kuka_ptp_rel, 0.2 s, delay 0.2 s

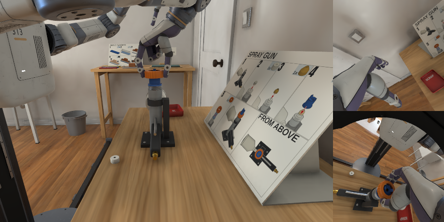R joints 100 19 -89 73 134 -107 -102, 490 -57 210, 0 0 -100, -96 28 0, 45, tips 15 16 125, 24 77 126, 6 77 126, -10 43 56, -22 42 51. L joints 114 60 -74 98 84 -96 37, 537 321 378, 0 0 -100, -100 0 0, 96, tips 15 12 123, 21 -106 124, 4 -106 125, -13 -107 122, -28 -104 102. Torso joints 587. Camera 505 -605 276, 3 95 -31, 100 -3 -1

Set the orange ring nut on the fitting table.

R: PTP_REL {A1 1.59, A2 3.15, A3 -0.21, A4 1.31, A5 1.76, A6 2.65, A7 5.46}
R: GRIP(30.4)
L: PTP_REL {A1 0.06, A2 -0.02, A3 0.02, A4 0.05, A5 0.01, A6 -0.07, A7 0.06}
